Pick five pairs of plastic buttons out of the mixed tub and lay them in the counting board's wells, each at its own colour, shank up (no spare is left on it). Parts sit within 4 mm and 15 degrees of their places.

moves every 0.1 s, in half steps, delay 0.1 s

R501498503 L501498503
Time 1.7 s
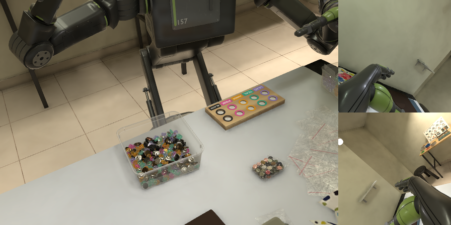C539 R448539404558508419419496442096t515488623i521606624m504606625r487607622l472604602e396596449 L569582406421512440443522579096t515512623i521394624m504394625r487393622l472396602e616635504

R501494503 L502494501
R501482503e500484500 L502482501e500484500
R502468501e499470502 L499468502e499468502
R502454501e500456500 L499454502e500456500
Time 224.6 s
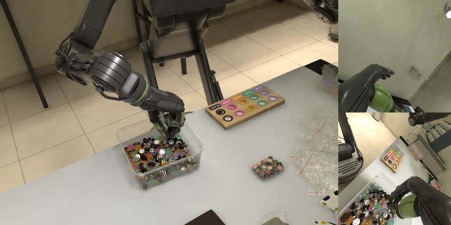C539 R486631394505599484589503546000t514540625i524555626m506552625r490541560l479540554e424606445 L569555406421512440443522579096t515512623i521394624m504394625r487393622l472396602e616608504

R604490508489498491500
R603514510499498495500
R601534513506498497500
R596546515518498506500i499494498
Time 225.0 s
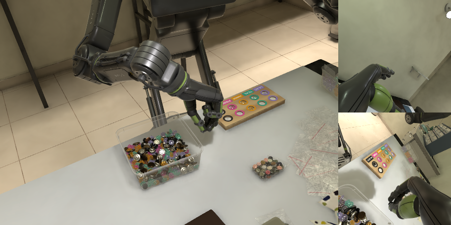C539 R509632396511597479589500546000t515540624i524555626m507552624r490541560l479540554e436609442 L570555406421512440443522579096t515512623i521394624m504394625r487393622l472396602e616608504

R589552515527500513500t501507498m499498500r500500499
R571548514526500515500t501508498l500500499
R549542511521500512500i499494498m500497499r500501498
R522532506510500506500t502508498l500501499
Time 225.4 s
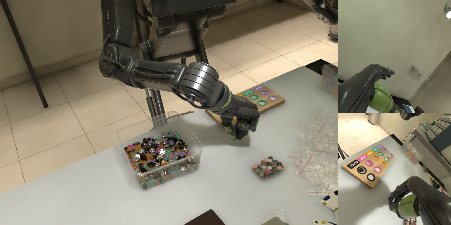C539 R526642399503600495588500547000t514541624i524555626m506551625r490541560l479540554e455607439 L570555406421512440443522579096t515512623i521394624m504394625r487393622l472396602e616608504

R503524502i498493498l500501499
R497516501t502507498i498494498
R497508501t502506498m500498499
Rr500500501l501499501
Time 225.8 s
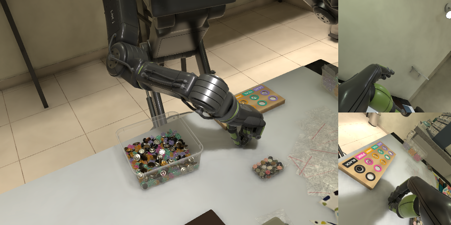C539 R529648400500600500588500547000t514541625i524554626m507551625r490542558l478541553e460607439 L569555406421512440443522579096t515512623i521394624m504394625r487393622l472396602e616608504

hold
R499498502
hold
Rt501505499i499496499m500499500
Rt500502500i500499500
Rt500499500i500501500m500501500
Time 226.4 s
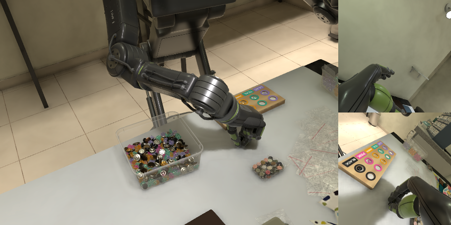C539 R529649400500600500588500547000t515540625i524554626m507550625r490542559l479540554e460607439 L570555406421512440443522579096t515512623i521394624m504394625r487393622l472396602e616608504

Rt500497500i500503500m500503500
Rt500495499i500505499m500506499
Rt500488499i499511499m500514500r500499503l500500502
Rt500491499i499508499m500511500r500498503l500500503
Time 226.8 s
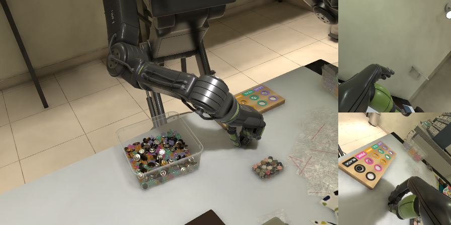C539 R529649400500600500588500547003t514537625i524558626m507554625r490542559l479540554e460607439 L570555406421512440443522579096t515512623i521394624m504394625r487393622l472396602e616608504

Rm500507501r500498504l500500503
Rr500499503
Rl500500502
Rr500500502
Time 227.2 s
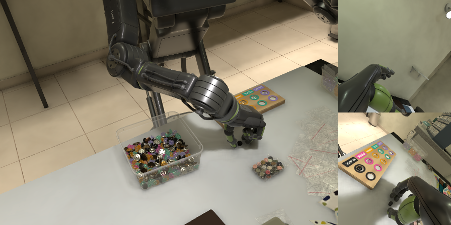C539 R529649400500600500588500547021t515528624i523565625m507565625r490540564l478540557e460607439 L570555406421512440443522579096t515512623i521394624m504394625r487393622l472396602e616608504

Ri500499500
Rl500499501
hold
hold
Rl501500501
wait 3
R497496501
R497494501
R499488502
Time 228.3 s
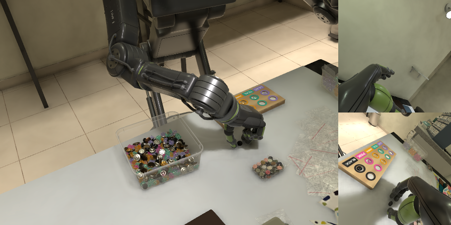C539 R529649400500600500588500547021t515528624i523565625m507565625r490540566l479539560e460607439 L570555406421512440443522579096t515512623i521394624m504394625r487393622l472396602e616608504

R496482502
R493474500
R490470497
R489468496
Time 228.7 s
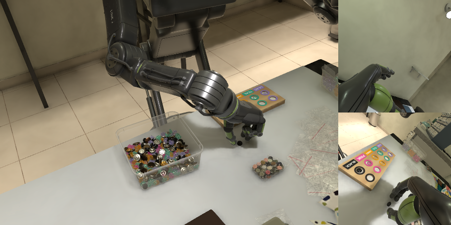C539 R528645400500600500588500547021t515528624i523565625m507565625r490540566l479539560e459606439 L570555406421512440443522579096t515512623i521394624m504394625r487393622l472396602e616608504

R489470496
R492480498
hold
hold
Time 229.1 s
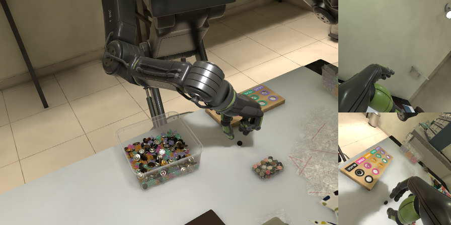C539 R526640398500600500588500547021t515528624i523565625m507565625r490540566l479539560e458604437 L570555406421512440443522579096t515512623i521394624m504394625r487393622l472396602e616608504

R499498502
hold
Rt500499501i500502501
Rt500491502i499512502m499492494
Rt500477502i497527502m498481477
Rt501468499i494534498m499480461
Rt501470497i493527496m500490464
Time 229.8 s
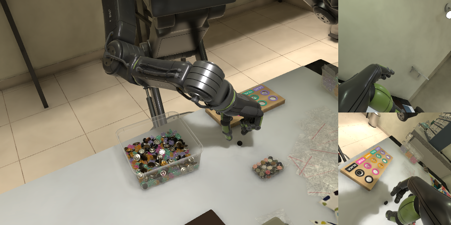C539 R526640399500600500588500547033t514518626i522579628m506554616r490540566l479539560e458604437 L570555406421512440443522579096t515512623i521394624m504394625r487393622l472396602e616608504

Ri496514496m501499476
Ri498505498m501500489
Rm500500494
hold
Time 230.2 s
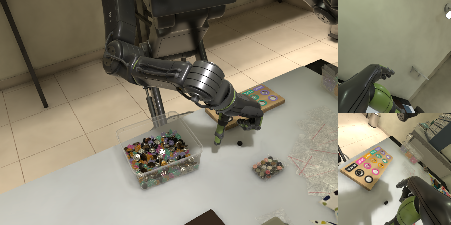C539 R526640399500600500588500547071t515488623i516605624m506544577r490540566l479539560e458604437 L570555406421512440443522579096t515512623i521394624m504394625r487393622l472396602e616608504

Rm500500499
hold
Rt500512501i500488502
R499498502497502501500t500516500i500481497
R498498503496506500500t500514498i500484495
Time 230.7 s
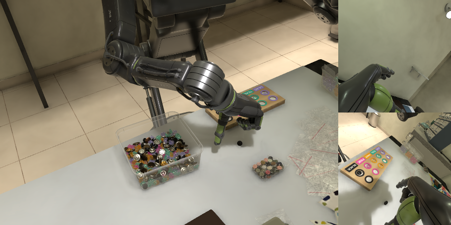C539 R526640399500600500588500547067t515491624i516602624m506544574r490540566l479539560e458604437 L570555406421512440443522579096t515512623i521394624m504394625r487393622l472396602e616608504

R498498503491510499500t499511492i500485483
R499498502487514499500t500512484i500489486
R499498502484518500500t501510486i501490491
R500498504482520499500t501511491i501490498
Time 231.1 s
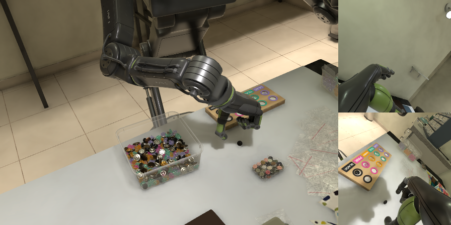C539 R527640398500600494591503541034t516511616i516578610m506544574r490540566l479539560e455607439 L570555406421512440443522579096t515512623i521394624m504394625r487393622l472396602e616608504

R500498504482522499500t501510497i501495500
R501498503481522500500t501510499i501495500
R501498503479522499500t500500499i501498499
R501498503479522499500t500505497i501491496m500500497r500501498l500500498
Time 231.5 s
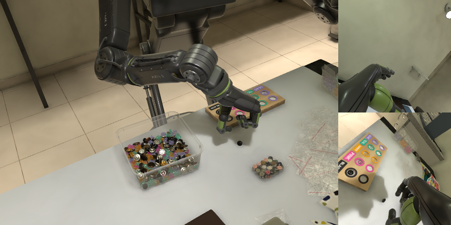C539 R527639398497598480597508524017t517524607i517569608m506544574r490540566l479539560e450611442 L570555406421512440443522579096t515512623i521394624m504394625r487393622l472396602e616608504

R500500504480522498500t500500499i500498500m501500500r500500501l500499500
R500500504480522498500t500502501m500500501r500500501
R501502503479522499500t500500501i500499501m500500501l500500501
R501506503479522499500t501508498i502491497m500500498r500501498l500501498
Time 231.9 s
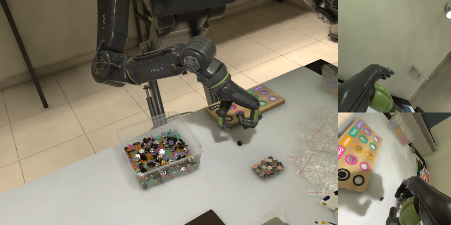C539 R527639398493594466599509506013t517526606i518565607m507544574r490540566l479539559e447615446 L570555406421512440443522579096t515512623i521394624m504394625r487393622l472396602e616608504

R502508504479522499500t500502499i500498499m500500499r500501500l500500499
R502512504481522500500t500499501i499504502m500500501r500500501l500500501
R501512503480522498500l500500501
R501514503480522498500i499503501
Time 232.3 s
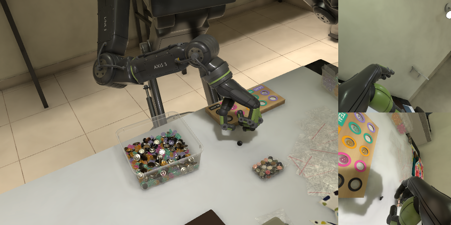C539 R527641398486588455599509488009t517529605i518563607m506543573r490540566l479539559e447620450 L570555406421512440443522579096t515512623i521394624m504394625r487393622l472396602e616608504

R501514503479522499500i500501500
R501514503479524499500
R501514503479522499500
R501512503481520500500
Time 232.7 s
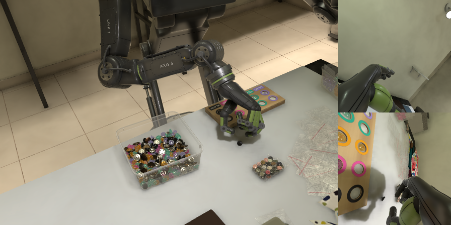C539 R527645398478581445595506470012t517528607i517566608m506543574r490540566l478539559e448625456 L570555406421512440443522579096t515512623i521394624m504394625r487393622l472396602e616608504

R501510503484518500500
R499508502487516499500
R499506502491510499500
R499502502493506500500
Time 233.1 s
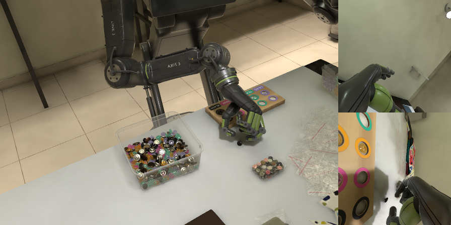C539 R527647398470574439590501457012t517527607i518566608m506544574r490540566l478539559e451628461 L570555406421512440443522579096t515512623i521394624m504394625r487393622l472396602e616608504

hold
hold
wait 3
R496498500
hold
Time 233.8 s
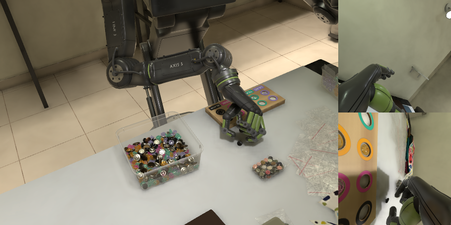C539 R527647398468572438589500454012t517527607i518566608m506544574r490540566l478539559e452629462 L570555406421512440443522579096t515512623i521394624m504394625r487393622l472396602e616608504

hold
R499500502
R498506503500496500500
R500512504500490500500
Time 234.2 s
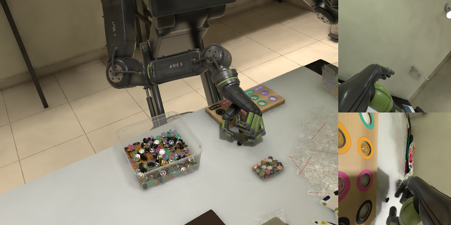C539 R527648398468572438589500454012t517527607i518566608m506544574r490540566l478539559e452629462 L570555406421512440443522579096t515512623i521394624m504394625r487393622l472396602e616608504

R500516504501488498500
R499516502501490498500
R499512502500494500500
R499508502
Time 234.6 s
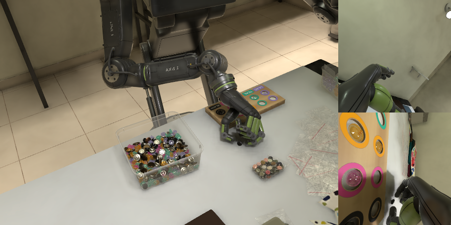C539 R527651398473572436592500462012t517527607i518566608m506544574r490540566l478539559e449629462 L570555406421512440443522579096t515512623i521394624m504394625r487393622l472396602e616608504

hold
hold
Rt501505500i501495500
hold
Ri500495500
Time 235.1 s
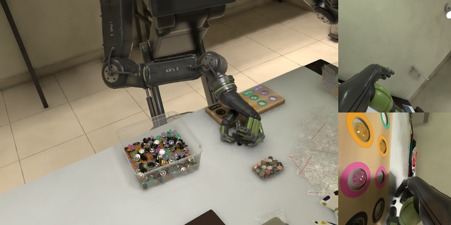C539 R527652398473572436592500462011t517528607i518565608m506543574r490540566l478539559e448629463 L570555406421512440443522579096t515512623i521394624m504394625r487393622l472396602e616608504

Rt500502500i500495500
Ri500495500
Rt500502500i501495500
Rt500503500i500495500
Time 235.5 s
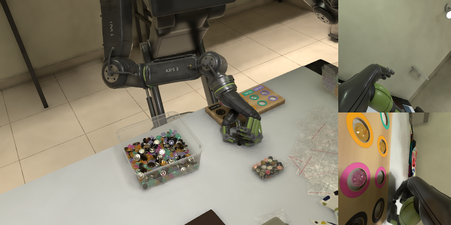C539 R527652398473572436592500462003t517533607i518559608m506543574r490540566l478539559e448629463 L570555406421512440443522579096t515512623i521394624m504394625r487393622l472396602e616608504

Rt500500499i500499500
Rt501501498i501498498m500500499r500500499
Rt501503498i501497498m500500497r500500497l501500497
hold
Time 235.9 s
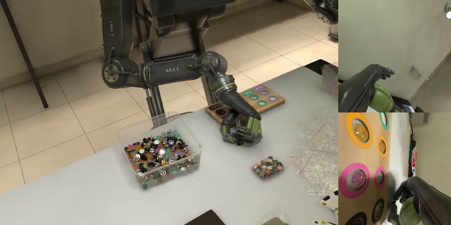C539 R527652398474572436592500462002t517533607i518557608m506543574r490540566l478539559e448629463 L570555406421512440443522579096t515512623i521394624m504394625r487393622l472396602e616608504

Rm500500497r500500497
Rt500503499i500496499m500500497r500500497l500500498
Ri500496498m500500497l500500498
Rm500500497r500500497l500500498
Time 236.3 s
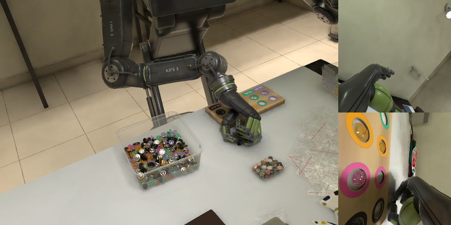C539 R527652398473572436592500462001t518534606i519557608m506544570r490540562l479539556e448629463 L570555406421512440443522579096t515512623i521394624m504394625r487393622l472396602e616608504

R498500499m500500497l500501498
hold
Rm500501498r499501498l500501498
hold
R497498501
R497494501m500500499r500502499
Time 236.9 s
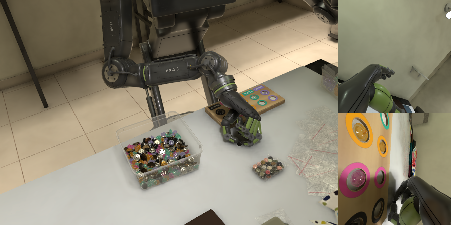C539 R527652398473572436592500462001t517534606i519557608m507544565r490541558l479541553e449629462 L570555406421512440443522579096t515512623i521394624m504394625r487393622l472396602e616608504

R497488501
R499480502505504496500t500501499i500498499m500500501r500501501l500500501
R498480499520514486500m500500502
R498482499533524475500m500499503r500499502l501500502e514490485
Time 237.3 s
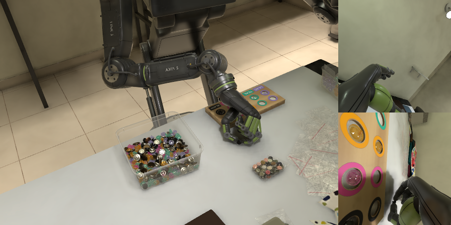C539 R527651398473572436592500462001t518534606i519557608m507545564r490542557l478541552e449629462 L570555406421512440443522579096t515512623i521394624m504394625r487393622l472396602e616608504

R497486498541528471500e509484477
R496486500544530468500e505482473
R496486500546530469500e503484476
R496486500544530468500e506490485
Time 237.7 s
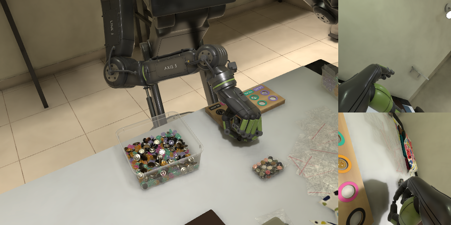C539 R527649399479590461583496445001t518534606i518557608m507544567r490541560l479541554e451626458 L570555406421512440443522579096t515512623i521394624m504394625r487393622l472396602e616608504

R497488501540528472500e499488486
R497490501534522478500e496488486
R496492500519512488500e498494492
R497498501506504494500
